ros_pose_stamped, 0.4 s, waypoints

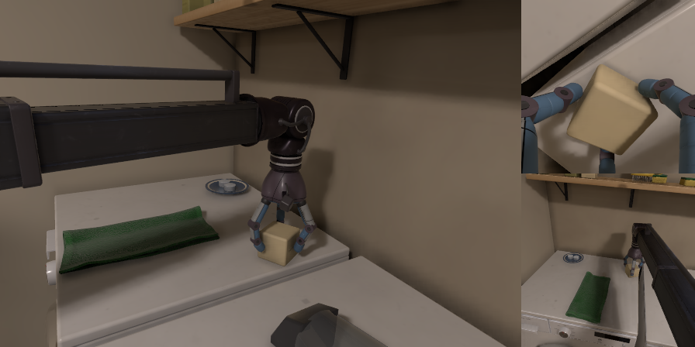R 253 -959 38, 0 0 -100, 88 47 0, 68, tips 0 -39 147, 39 21 147, -38 20 147. Camera -232 -607 362, 81 -50 -30, -51 -86 4
pose: {position: {x: 0.2533, y: -0.9594, z: 0.0382}, orientation: {x: -0.515, y: -0.857, z: -0.001, w: 0.000}}
gripper: {position: 0.0684}
thumb: {thumb_x: 0.0000, thumb_y: -0.0389, thumb_z: 0.1469}
index: {index_x: 0.0393, index_y: 0.0210, index_z: 0.1469}
middle: {middle_x: -0.0380, middle_y: 0.0202, middle_z: 0.1470}

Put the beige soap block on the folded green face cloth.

pose: {position: {x: 0.2531, y: -0.9594, z: 0.0372}, orientation: {x: -0.515, y: -0.857, z: -0.001, w: 0.000}}
gripper: {position: 0.0488}
thumb: {thumb_x: 0.0000, thumb_y: -0.0265, thumb_z: 0.1429}
index: {index_x: 0.0146, index_y: 0.0094, index_z: 0.1402}
middle: {middle_x: -0.0152, middle_y: 0.0090, middle_z: 0.1399}
